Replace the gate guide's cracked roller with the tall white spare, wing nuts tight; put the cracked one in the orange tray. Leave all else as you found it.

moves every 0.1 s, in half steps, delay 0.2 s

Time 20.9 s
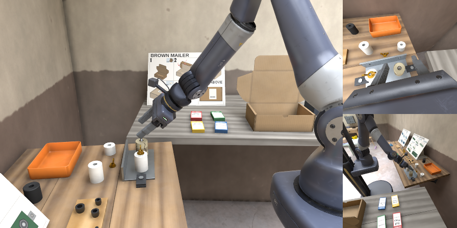C521 R474589444425565516505482598065e551479407

R491548503488512509500
R488550502
R489546500
R494536500
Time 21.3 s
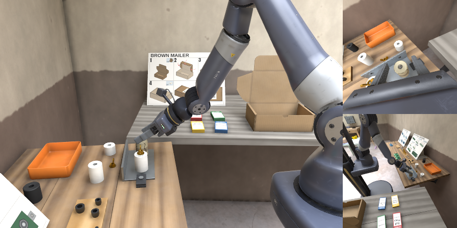C521 R473598445421559517521500598065e544487413

R496522501500500500460
R498508501500500500460
R500500500500500500460
R502498499500500500460
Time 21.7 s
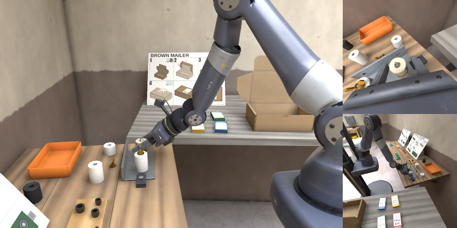C521 R471605445421559517521500598057e541491415

R502498499500500500460
R503498503500500500490
R503498503500500500490
R503498503500500500490
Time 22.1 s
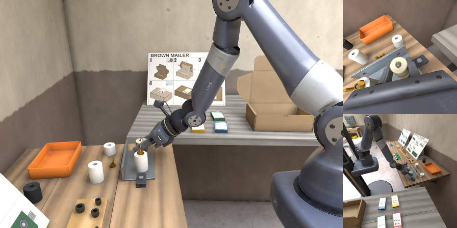C521 R471605445421559517520500598038e541491415

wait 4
R503480501
R502460499
R502436499
R502422499
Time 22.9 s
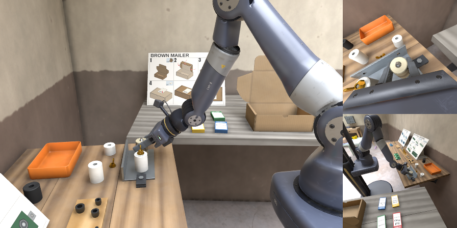C521 R471602445421559517520500598038e543488413

R497410499
R488414496
R456436491500496500500
R423468488498492501500
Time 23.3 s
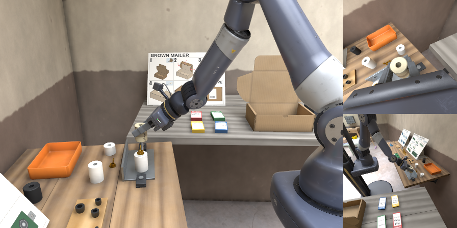C521 R470583444421559517521500598038e552478405

R404490489498490501500
R402500487501490502500
R403502487501490502500
R403502485500490500500
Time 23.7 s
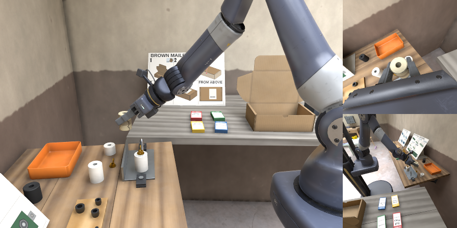C521 R453580443420559512515500599038e544482404

R401504486500492500500
R401504486501492502500
R402504487499490503500
R403504487498490501500
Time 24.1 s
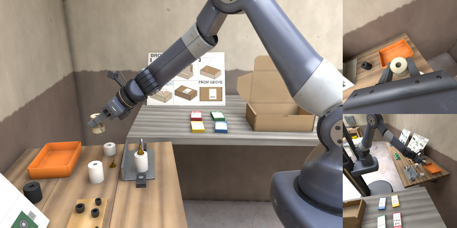C521 R432581440420559507509500600038e533491404

R405508486500490500500
R410514488500492500500
R437532491500494500500
R466548495
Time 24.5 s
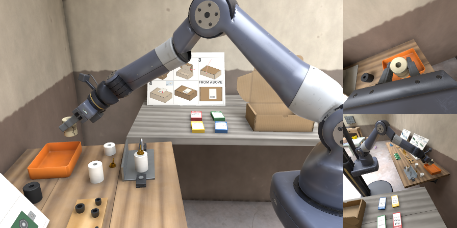C521 R410583437419559501501500600038e521505405

R486546497
R497530499
R504514499
R504504500
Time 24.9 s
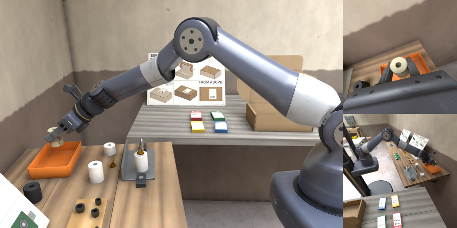C521 R403592436419559500499500600038e517514406

hold
hold
R509516497
R514536493
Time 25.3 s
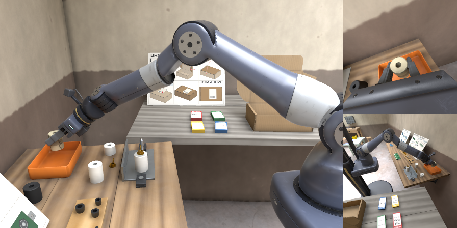C521 R403593436419559500499500600038e517515406

R511546494499500503500
R505544496
R504536499
R502522499
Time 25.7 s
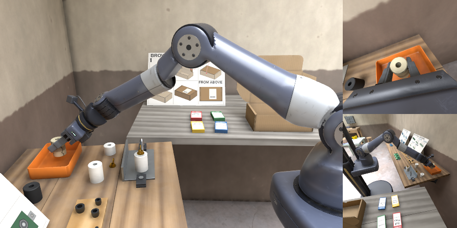C521 R405603435419559499499501600038e515518407

R502510499
hold
hold
hold
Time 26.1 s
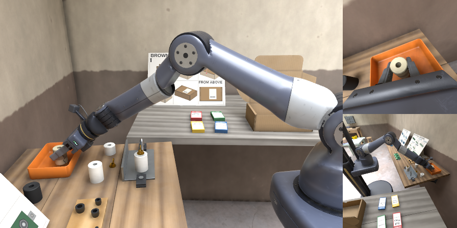C521 R405606435419558499499500600038e514521407

hold
R502498499500500500527
hold
hold
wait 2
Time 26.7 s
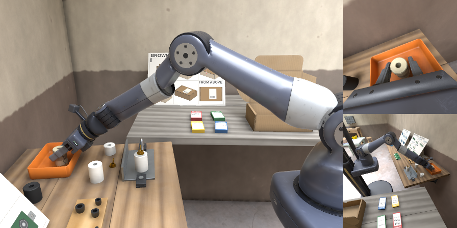C521 R405606435419559499499500600060e514521407

hold
R509486501
R517464500
R526438501
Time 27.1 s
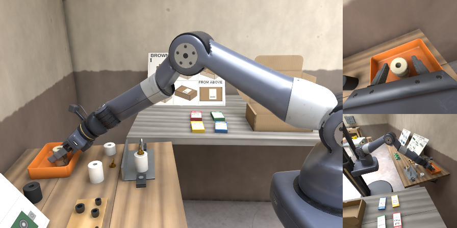C521 R406604435419559499499501600065e515520407

R536418499
R553420489501498497500
R572442469500496496500
R586468455499496492500
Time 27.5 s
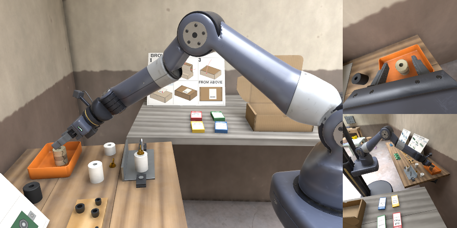C521 R413590434419559499499500600065e522505405

R591488447500496489500
R596496443500494489500
R597500440501494491500
R591506445501494491505
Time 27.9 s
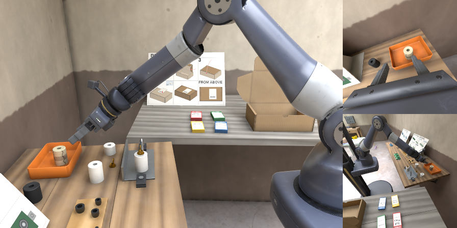C521 R432586424423564497496500600065e533489400

R578518452501496491500
R555526465500496494500
R528530483
R511524496499500498500
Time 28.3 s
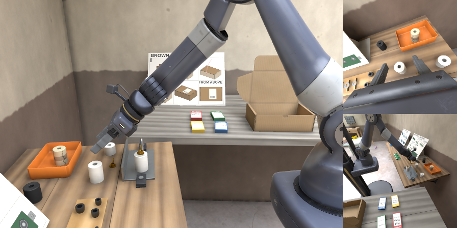C521 R449589413427568494492500600070e539482395

R502512499
hold
hold
hold
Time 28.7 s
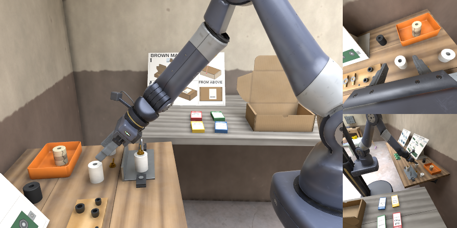C521 R449592413427569494492500600070e538483396

R497516497501500491500
R490532495501500485500
R483542494501500485500
R481542494502500489500
R480542497502500493500
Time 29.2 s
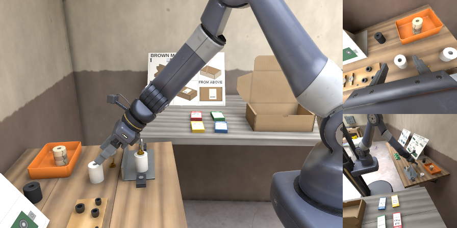C521 R447598412433574495492500600070e534486396

R480538497
R482530498
R487522499
hold
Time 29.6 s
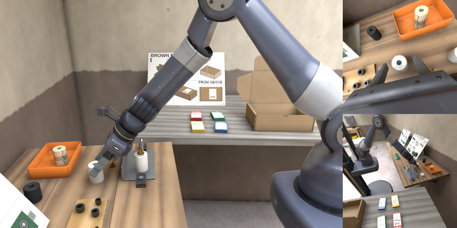C521 R443606412436577495492500600070e527493396

R500502500
hold
R502498499500500500460
R502498499500500500460
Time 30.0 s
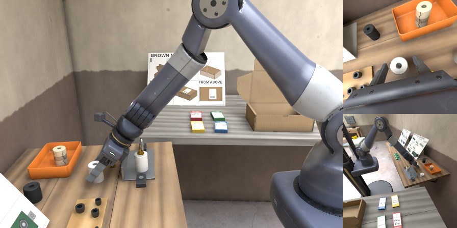C521 R442608412436576495492500600070e526494397

R500498500500500500460
R500500500500500500460
R502498499500500500460
R503498501500500500460
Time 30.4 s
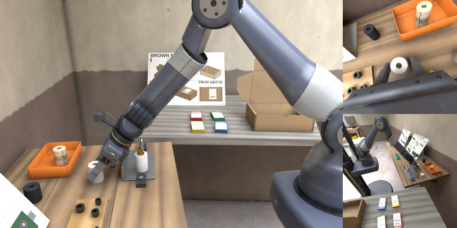C521 R441608412436577495492500600047e526494396

R503498501500500500490
R502498499500500500490
R502498499500500500490
hold
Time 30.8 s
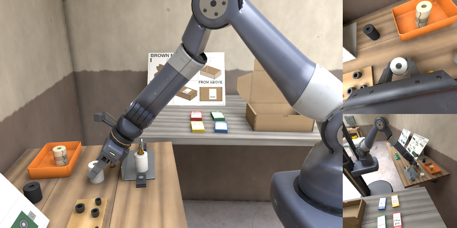C521 R442608412436577495492500600039e526494396

hold
hold
hold
R502476499
R502450499
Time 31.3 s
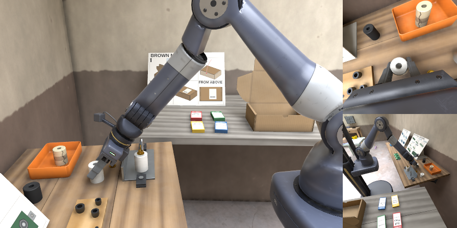C521 R442608412436577495492500600039e526494397

R502424499
R504410500
R515404512500502500500
R528412528500506500500
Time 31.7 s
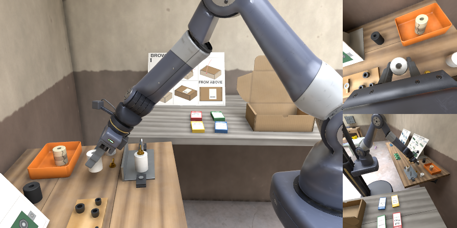C521 R442593412436577495492500600039e533486394

R546438549500512500500
R561470567500518500500
R569488577500520500500
R572498578500520500500
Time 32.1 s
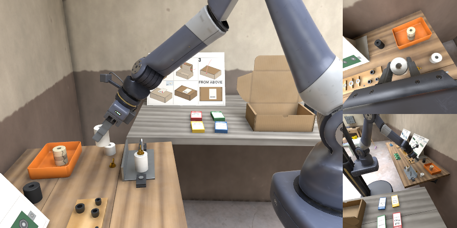C521 R451580421436577501501500600039e545478394

R571502576500520500500
R570504574500518500500
R557516562500516500500
R540528545500512500500
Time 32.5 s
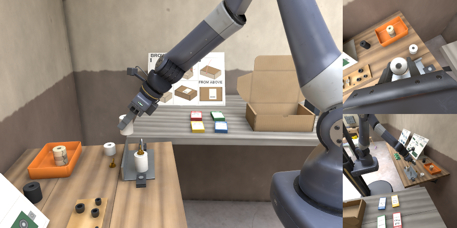C521 R468580440436576511517500599039e553475398

R524532523
R510526509
R503516501
hold
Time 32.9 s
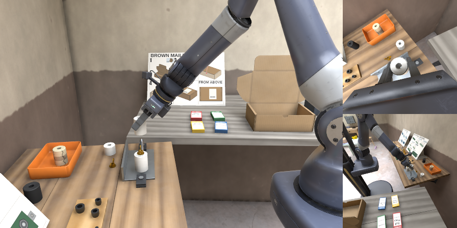C521 R472586445437576513520500598039e552477403

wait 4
R499498498
hold
hold
hold
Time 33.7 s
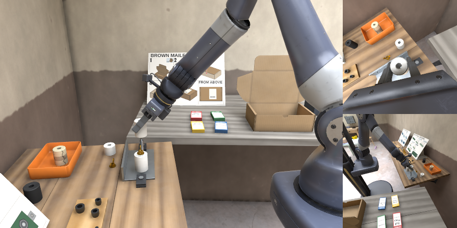C521 R472587444437577513520500598039e552477403

R502512499500502500500
R503524501
R503528501
R502522499
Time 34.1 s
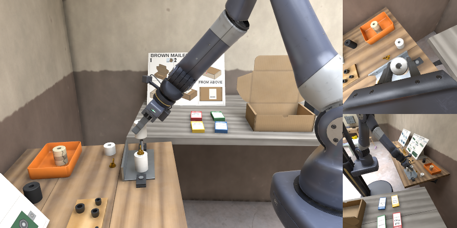C521 R472590445437577513521500598039e550478404

R502512499
hold
R502500499
hold
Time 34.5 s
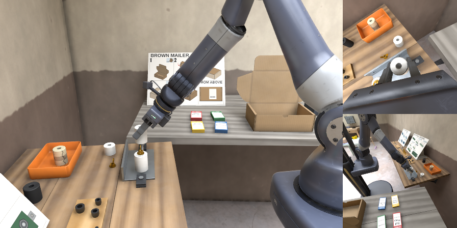C521 R472593445437577513521500598039e549480405

hold
R502520499
R502540499
R500548500
R502544499
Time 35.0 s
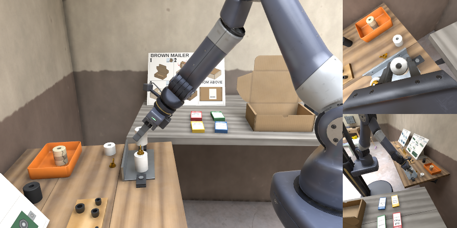C521 R472597445437576514521500598039e546482407

R502534499
R502522499
R500510500
R500502500
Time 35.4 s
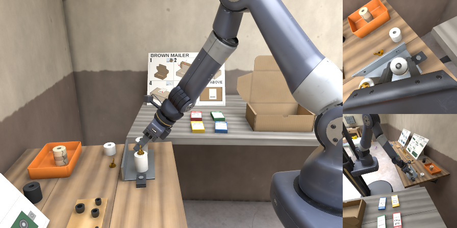C521 R472605445437577513521500598039e542487410

hold
hold
R502502499500500500526
hold
hold
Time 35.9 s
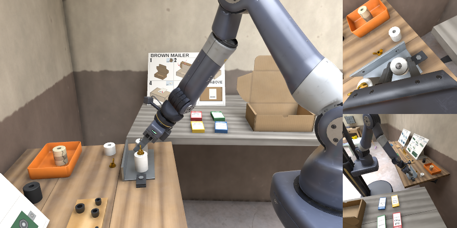C521 R472606444437577513521500598043e542487411

hold
hold
hold
R502486499
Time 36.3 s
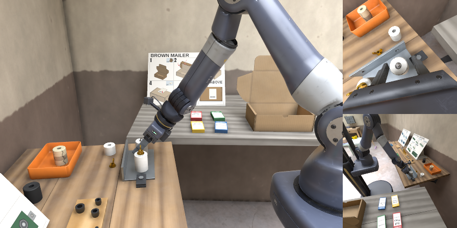C521 R472606445437577513521500598065e542487411

R506462498
R508442497504498499500
R507436495507492495500
R500444496514482491500
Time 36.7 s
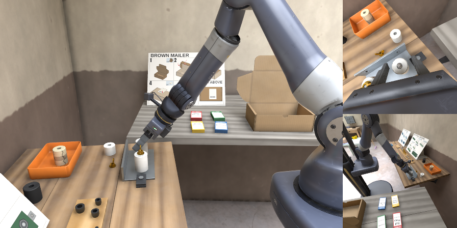C521 R473599444437577514520499598065e546483408

R494462496522468485500
R486478492532452482490
R484484491538442477500
R481488490542434474500
